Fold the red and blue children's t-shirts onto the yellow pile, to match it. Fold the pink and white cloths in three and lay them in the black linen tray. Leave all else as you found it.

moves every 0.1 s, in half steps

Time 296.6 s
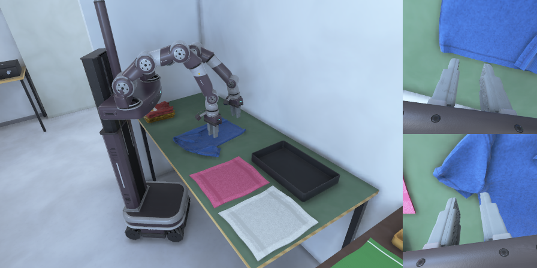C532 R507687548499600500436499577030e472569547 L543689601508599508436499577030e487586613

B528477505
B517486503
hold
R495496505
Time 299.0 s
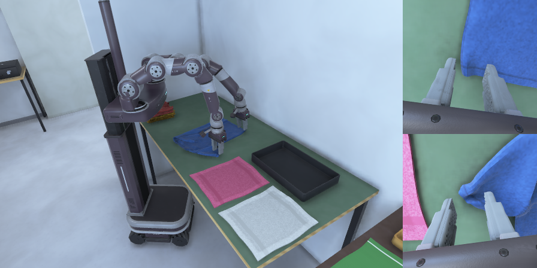C532 R509707536499600500438500578040e484584536 L550707595508599507438500579038e496603606

R498522500 L500522502
R498512500 L499512502
hold
L498500500
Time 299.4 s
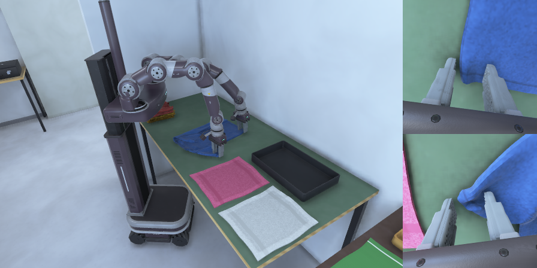C532 R509710536500600500438500578040e485587536 L550711595508599507438500579038e495607606

R498498500
hold
hold
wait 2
L497496503
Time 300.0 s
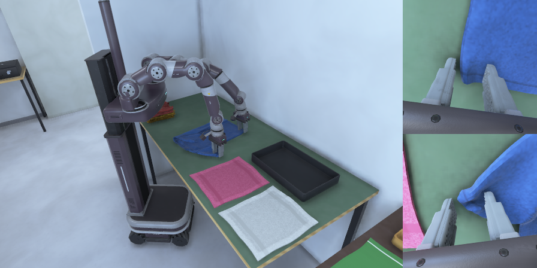C532 R509710536500600500438500578040e485587536 L550711595508599507438500579038e495608606

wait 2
L498498500
hold
R498500500 L498500500
R498502500 L498502500
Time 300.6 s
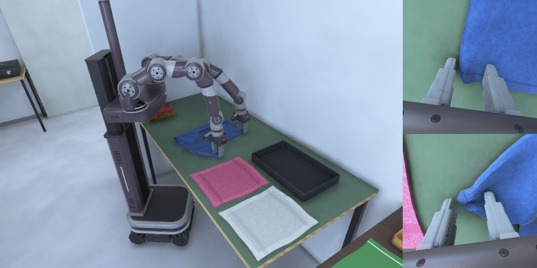C532 R509710537500600500438500578040e485587536 L550711595508599507438500579038e496607606

R498502500 L498504500
R498502500 L498504500
R498502500 L498502500
R498502500 L498502500
